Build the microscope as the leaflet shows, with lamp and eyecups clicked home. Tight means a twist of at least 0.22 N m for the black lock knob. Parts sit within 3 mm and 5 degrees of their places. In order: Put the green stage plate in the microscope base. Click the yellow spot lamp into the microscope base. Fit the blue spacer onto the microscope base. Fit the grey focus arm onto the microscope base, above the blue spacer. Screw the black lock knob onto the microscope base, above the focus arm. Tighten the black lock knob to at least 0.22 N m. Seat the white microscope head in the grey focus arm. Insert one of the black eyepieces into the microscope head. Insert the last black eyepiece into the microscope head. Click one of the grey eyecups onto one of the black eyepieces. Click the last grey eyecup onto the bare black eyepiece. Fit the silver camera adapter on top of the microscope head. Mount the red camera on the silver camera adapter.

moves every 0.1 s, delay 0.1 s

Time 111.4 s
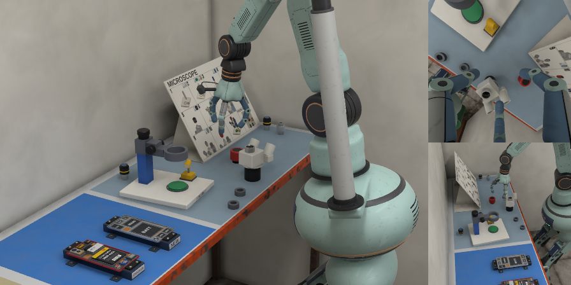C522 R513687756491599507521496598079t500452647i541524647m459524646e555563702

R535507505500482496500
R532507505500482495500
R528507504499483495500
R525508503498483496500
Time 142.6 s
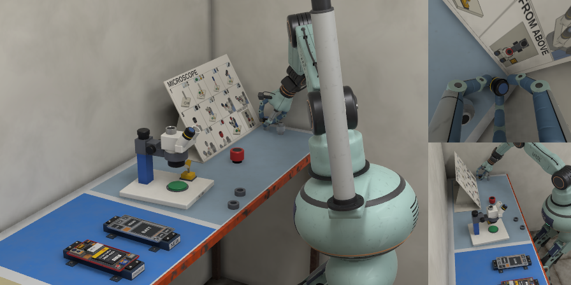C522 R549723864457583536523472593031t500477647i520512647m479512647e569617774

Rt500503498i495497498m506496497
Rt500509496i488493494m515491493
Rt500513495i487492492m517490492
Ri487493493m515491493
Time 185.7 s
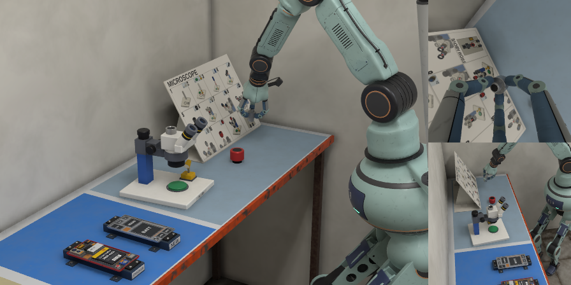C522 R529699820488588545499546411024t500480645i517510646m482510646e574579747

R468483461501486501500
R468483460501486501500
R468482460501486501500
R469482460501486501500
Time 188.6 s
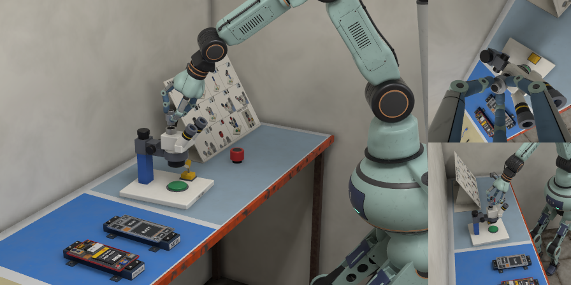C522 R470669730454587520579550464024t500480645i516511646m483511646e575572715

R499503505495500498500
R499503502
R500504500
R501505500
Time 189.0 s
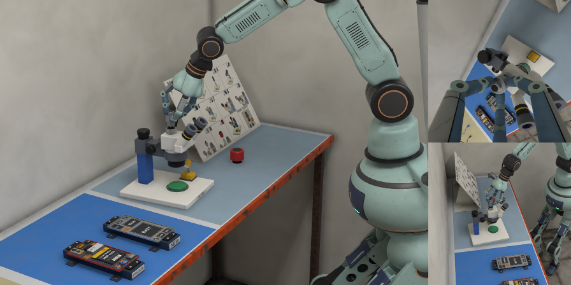C522 R470670731456588516580547462024t500480645i516511646m483511646e573572716

R500504500
R500504500
R500505500
R500505500
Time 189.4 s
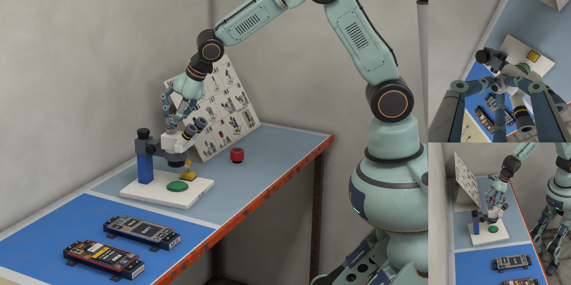C522 R470672731456588516580547462024t500480645i516511646m483511646e572573716

R500505501
R501505501
R501505500
R501505500
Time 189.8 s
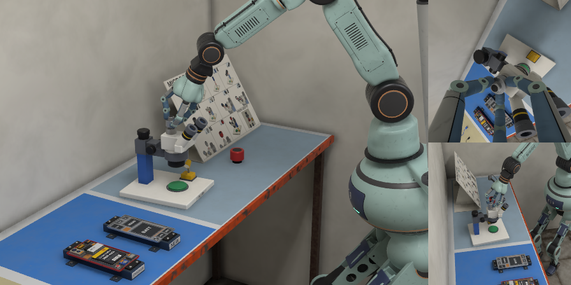C522 R470675731456588516580547462024t500480645i516511646m482511646e572573716

R501505501
hold
hold
R500500500500500500500
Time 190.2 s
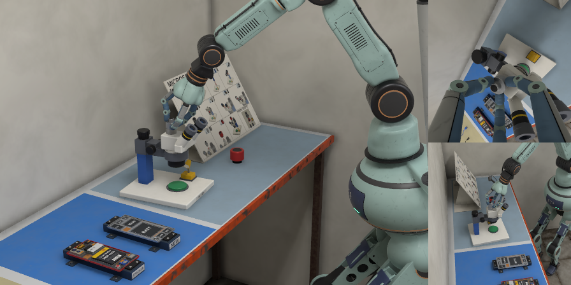C522 R470676731455588516580547462024t500480645i516510646m482511646e571574716

hold
hold
hold
R500500500
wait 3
Rt500510496i483492491m518491491
R500501500t500504499i493496497m508496497
R500502501t500499500i501500500m499500500
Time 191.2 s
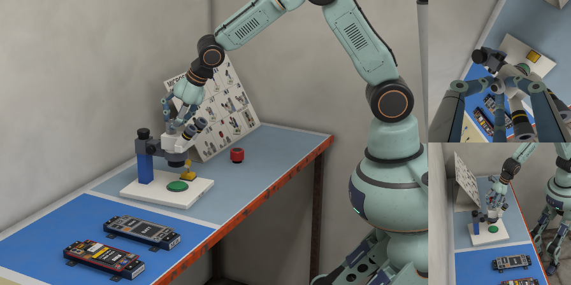C522 R470676731455588516580547462024t500479646i516510646m482510646e571574716

R500502501500500499500t500498500i502502500m498502500
Rt500496500i504503500m497503500
Rt500491500i510506500m493505500
R500501500t500489500m493504500
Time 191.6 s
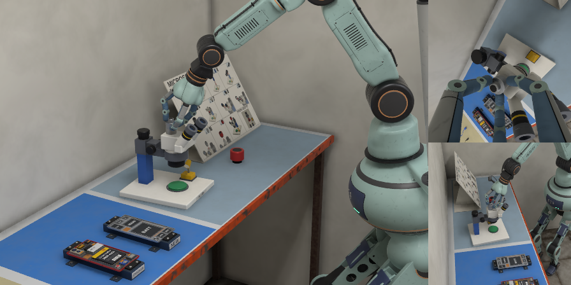C522 R470676732456589516580546462039t500472646i523514646m476514646e571574716

Rt500492500i506503500
Rt500498500m498501500
Rt500502501
Rt500502501
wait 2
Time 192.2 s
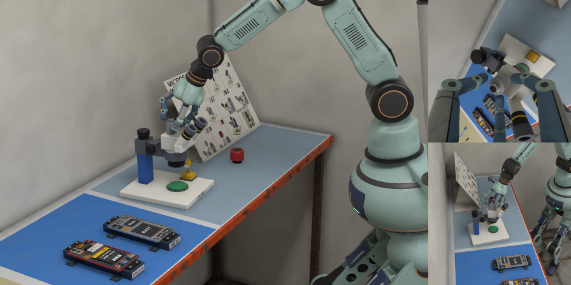C522 R470676731456589516580546462046t500469647i527516646m473516646e571574716

R502491499
R505481499500500501500t500494500i506503500m494503500
R508477503500503503500t500492500i508503500m493504500
R511478509500507505500
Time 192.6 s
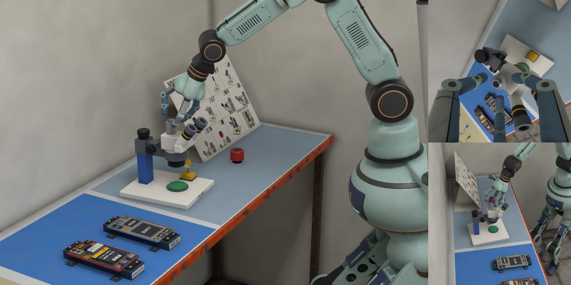C522 R472669732455588517578548461056t500464647i531518646m469518646e576571716

R515485519499511507500
R520494528498514507500
R523504534498516505500
R524510538497517504500
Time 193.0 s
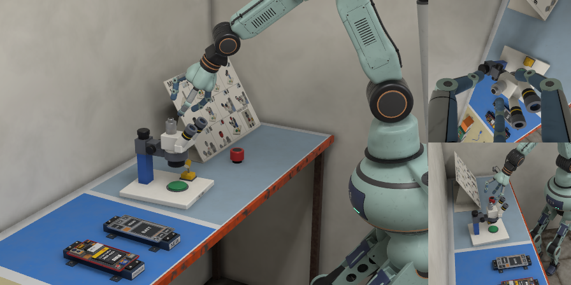C522 R480666743450583524564554445062t500461647i534519646m466520646e584567717

R526516539495517502500
R528521539495517501500
R529525538495517499500
R528526534495516498500
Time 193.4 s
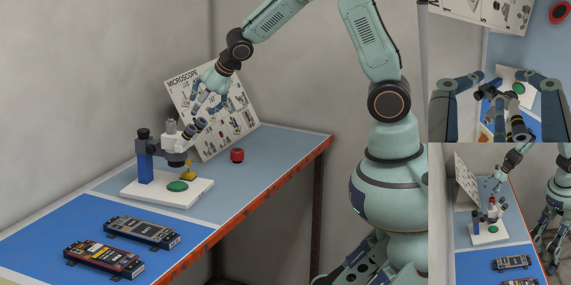C522 R493675760456585530546550427063t500461647i534519646m466520646e584567720

R528527532496517497500
R529529532496517495500
R528531529496516494500
R528533528496516493500
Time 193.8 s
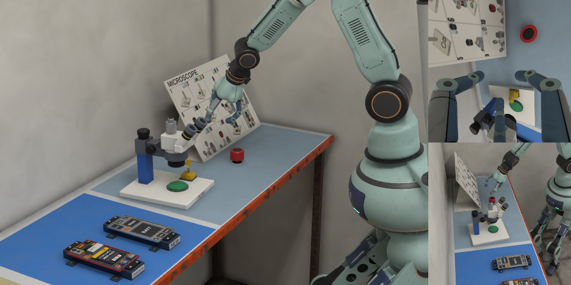C522 R506688774469589533529542414063t500461647i534519646m466520646e579570726

R527535526496515492500
R525536523497514491500
R521536519498513491500
R515534515498511491500
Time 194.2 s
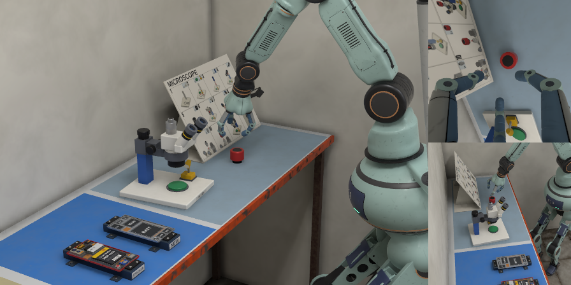C522 R517704784488594533514535407063t500461647i534519646m466520646e570577734

R508526510498507493500
R503517504499503496500
R501508501
R500503500500501500500
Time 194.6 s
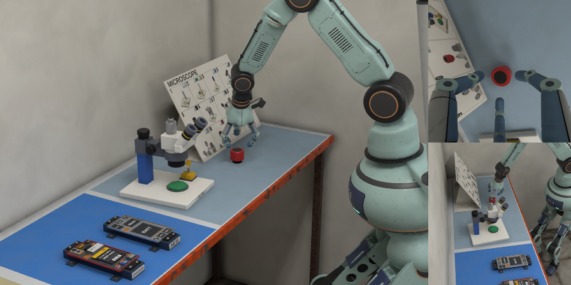C522 R520712787497595532510532406063t500461647i534519646m466520646e564582738

hold
hold
R499500500
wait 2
R500507502
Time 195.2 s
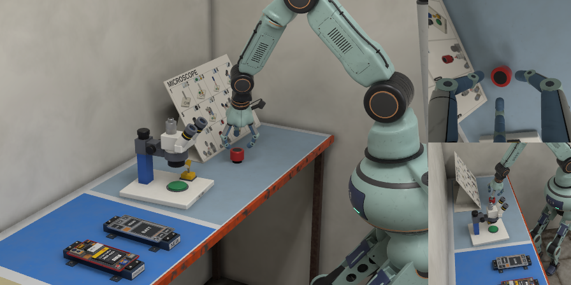C522 R520713787497595532509532406063t500461647i534519646m466520646e564583738

R499514503
R499521504
R499525504
R500522504501500500500
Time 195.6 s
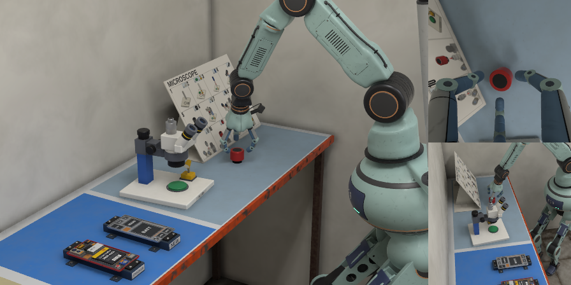C522 R519720788497595532509532406063t500461647i534519646m466520646e559588741

R500516503
R500508501500500500500
hold
hold
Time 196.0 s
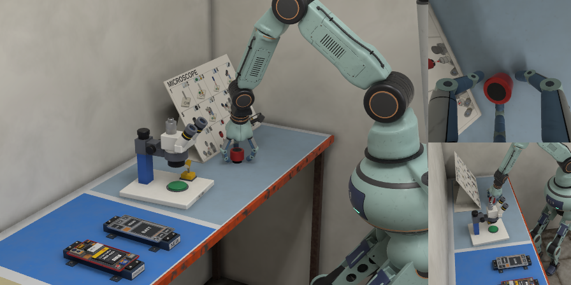C522 R519726789497595532509532406063t500461647i534519646m466520646e557591743

Rt500505500i496498500m504497500
hold
Rt500505500i496498500
Rt500505500i496498500m504498500
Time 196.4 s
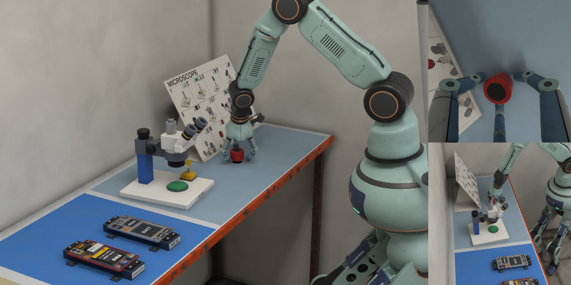C522 R519726789497595532509532406054t500466647i531517646m470517646e557591743

Rt500505500i496498500m504498500
Rt500505500i496498500m504498500
Rt500501500i496498500m499500500
Rm499500500
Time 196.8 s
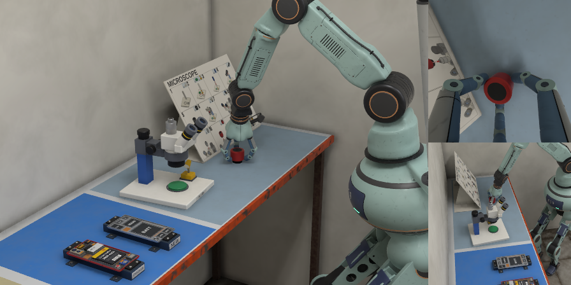C522 R519726789497595532509532406047t500469647i527515646m471517647e557591743

Rt500506498i495497498m507496498
Rt500516494i484491493m520489492
Rt500524490i475485487m529483486
Rt500524489i473484485m529482484
hold
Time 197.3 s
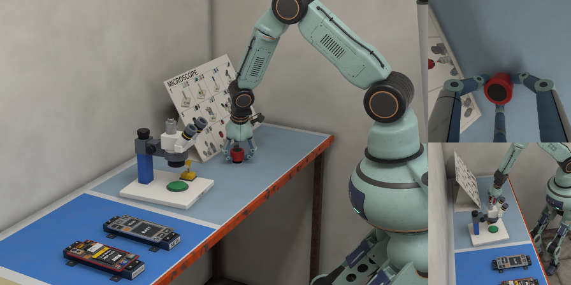C522 R519726789497595532509532406042t500472646i526514646m474516646e557591743

Rt500523490i472486485
hold
Rm528481484
hold
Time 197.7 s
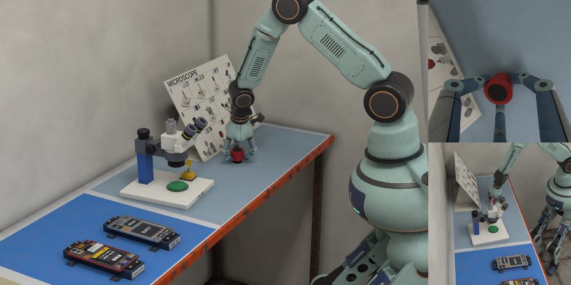C522 R519726789497595532509532406042t500472646i525514645m474516646e557591743

R500499500
R499491500500499500500
R497481498500498499500
R492470493499497499500
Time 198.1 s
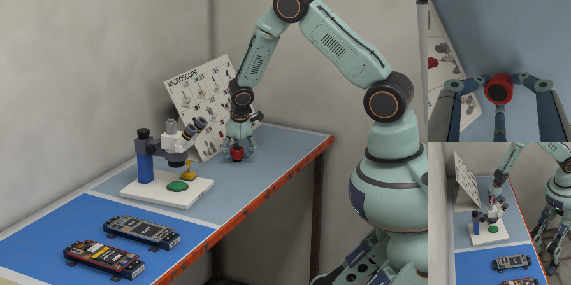C522 R519722789497595532511532406042t500472646i525514646m474516646e559589741

R485462487499495500500
R480457481499494500500
R478459478499494499500
R475460476498494499500
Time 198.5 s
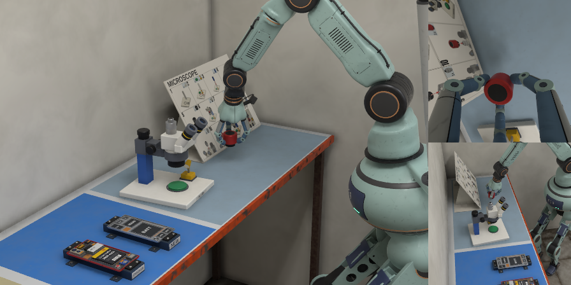C522 R511704781495595531519531407042t500472646i525514646m474516646e565580734

R474460475498494499500
R475462474499493500500
R474463472499493500500
R473465470499494500500
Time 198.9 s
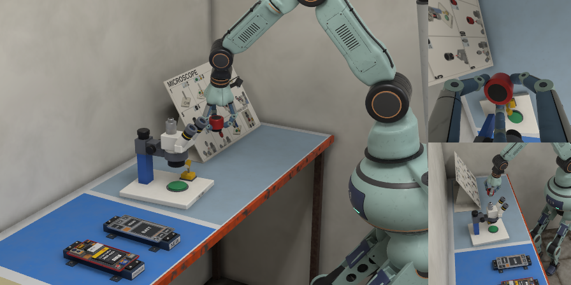C522 R499687770493596528529529409042t500472646i525514646m474516646e570576727

R473467469499494500500
R472467468499493501500
R472468467499493501500
R473471466499493500500
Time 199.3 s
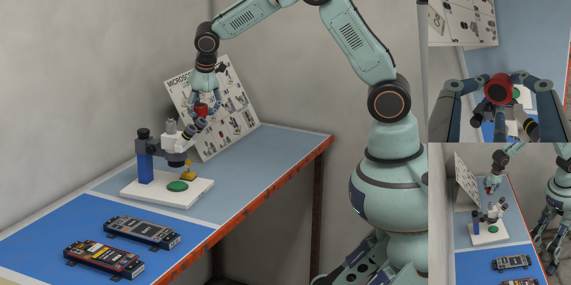C522 R487672755490596527537528412042t500472646i525514645m474516646e570575722

R472474465499493500500
R471476464499493501500
R472480464499493501500
R476487468499492501500
